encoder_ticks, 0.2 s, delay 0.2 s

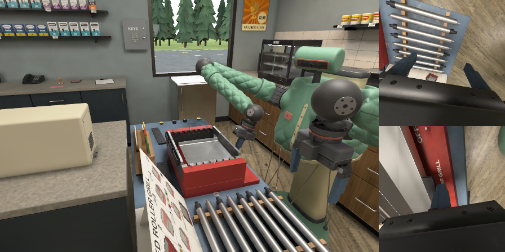R joints 113 21 -107 133 -102 77 24, 535 57 69, 37 0 -93, -93 1 -37, 0. L joints 143 77 -123 105 105 -105 27, 632 585 284, 0 0 -100, 0 100 0, 110. Torso joints 493. Base. Camera 1038 898 613, -26 -88 -40, -96 28 0
3332,2292,828,3565,893,2929,2316,0,3679,2920,646,3237,3247,849,2350,110,493,0,0,2048

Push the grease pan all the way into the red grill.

3327,2303,824,3528,891,2920,2269,0,3680,2920,647,3237,3248,848,2350,110,492,0,0,2048
